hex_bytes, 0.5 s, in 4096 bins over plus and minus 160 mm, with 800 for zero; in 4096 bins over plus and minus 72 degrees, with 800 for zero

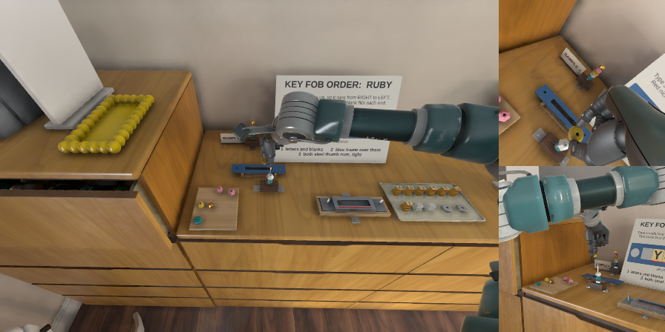R 47 400 417, 0 100 0, -24 0 97, 9, tips 15 29 124, 15 63 126, 7 43 70, -10 41 62, -22 40 56. Base. Head 0 46. Camera 546, 0 72 70, 100 0 0

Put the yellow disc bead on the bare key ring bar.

7478278178008017F6FFF800800800800800800800800800800800800800800800800800800800800
